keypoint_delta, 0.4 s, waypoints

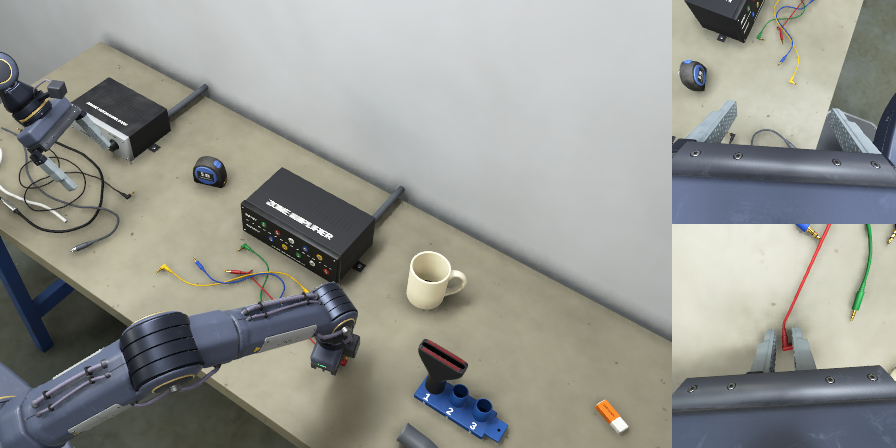R 40 1217 708, 6 98 16, 34 -17 92, 18. L -439 996 992, 58 79 -20, -32 0 -95, 110. Camera 1233, 3 76 65, 100 -3 0

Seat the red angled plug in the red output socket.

R500502500506497517494503484
